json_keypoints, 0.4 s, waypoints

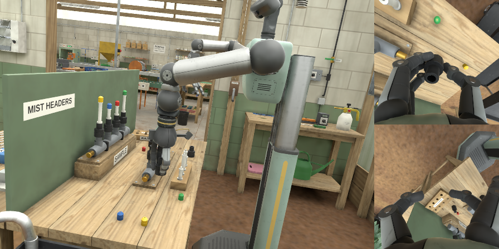R 436 -399 283, 0 0 -100, -78 62 0, 47, tips 0 -33 129, 23 103 129, 0 31 130, -23 103 129. L 395 540 127, 1 -1 -100, -43 90 -2, 31, tips 0 20 143, 23 -15 144, 0 -28 148, -23 -13 144. Base. Camera 238 1387 483, 10 -97 -22, -98 -13 12
{"right": {"points": [435.2, -399.6, 403.4, 461.9, -420.3, 283.5, 409.5, -378.6, 283.3], "thumb": [0.0, -33.5, 128.9], "index": [23.0, 102.8, 129.0], "middle": [0.0, 31.2, 130.5], "ring": [-23.0, 102.7, 128.9]}, "left": {"points": [393.3, 541.6, 247.2, 384.1, 563.0, 126.8, 406.0, 517.5, 127.6], "thumb": [0.0, 20.1, 143.2], "index": [23.0, -14.8, 144.1], "middle": [0.0, -28.2, 147.5], "ring": [-23.0, -13.5, 144.0]}, "base": [0.0, 0.0, 0.000]}

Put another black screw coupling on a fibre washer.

{"right": {"points": [435.2, -399.8, 403.4, 462.0, -420.4, 283.4, 409.6, -378.7, 283.3], "thumb": [0.0, -33.4, 128.9], "index": [23.0, 102.8, 128.9], "middle": [0.0, 31.3, 130.4], "ring": [-23.0, 102.8, 128.8]}, "left": {"points": [416.9, 454.1, 287.6, 407.5, 464.4, 167.1, 431.2, 437.7, 168.2], "thumb": [0.0, 9.3, 140.4], "index": [23.0, -12.8, 144.2], "middle": [0.0, -6.3, 140.6], "ring": [-23.0, -13.9, 145.0]}}
